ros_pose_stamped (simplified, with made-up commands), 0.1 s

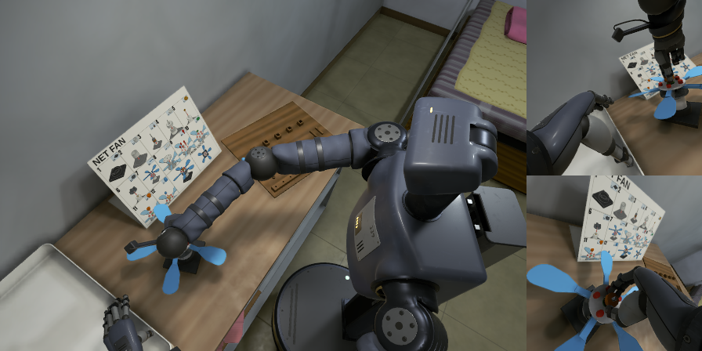R 622 -20 151, 1 0 -100, 31 -95 0, 20, tips 14 30 123, 24 64 125, 6 65 125, -10 43 55, -22 42 51. L 667 213 152, 17 -54 -82, -67 55 -50, 96, tips 15 12 123, 21 -106 124, 4 -106 125, -13 -107 122, -28 -104 102. Base. Camera 358 361 1088, 2 -57 -82, -99 -11 5
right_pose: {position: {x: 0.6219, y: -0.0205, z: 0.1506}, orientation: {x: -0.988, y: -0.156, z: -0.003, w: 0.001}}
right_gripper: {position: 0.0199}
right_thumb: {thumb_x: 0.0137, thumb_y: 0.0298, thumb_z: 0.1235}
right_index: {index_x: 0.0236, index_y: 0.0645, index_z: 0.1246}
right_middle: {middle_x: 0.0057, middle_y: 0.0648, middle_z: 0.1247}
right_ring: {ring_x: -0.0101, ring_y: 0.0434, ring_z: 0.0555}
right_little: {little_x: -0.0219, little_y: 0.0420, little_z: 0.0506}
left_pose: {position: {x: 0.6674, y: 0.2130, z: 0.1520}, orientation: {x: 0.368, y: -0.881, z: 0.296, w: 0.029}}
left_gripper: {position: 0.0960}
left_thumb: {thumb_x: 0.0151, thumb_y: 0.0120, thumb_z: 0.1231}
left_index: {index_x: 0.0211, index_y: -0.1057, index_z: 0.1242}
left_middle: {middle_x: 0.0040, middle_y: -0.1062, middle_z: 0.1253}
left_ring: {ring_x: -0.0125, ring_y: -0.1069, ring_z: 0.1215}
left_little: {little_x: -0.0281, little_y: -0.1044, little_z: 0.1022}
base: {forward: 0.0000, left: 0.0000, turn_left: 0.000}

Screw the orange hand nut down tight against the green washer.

right_pose: {position: {x: 0.6220, y: -0.0204, z: 0.1475}, orientation: {x: -0.998, y: -0.056, z: -0.001, w: -0.003}}
right_gripper: {position: 0.0054}
right_thumb: {thumb_x: 0.0180, thumb_y: 0.0513, thumb_z: 0.1159}
right_index: {index_x: 0.0219, index_y: 0.0537, index_z: 0.1211}
right_middle: {middle_x: 0.0055, middle_y: 0.0547, middle_z: 0.1214}
right_ring: {ring_x: -0.0103, ring_y: 0.0437, ring_z: 0.0552}
right_little: {little_x: -0.0215, little_y: 0.0420, little_z: 0.0506}
left_pose: {position: {x: 0.6683, y: 0.2129, z: 0.1509}, orientation: {x: 0.368, y: -0.881, z: 0.296, w: 0.030}}
base: {forward: 0.0000, left: -0.0001, turn_left: 0.000}
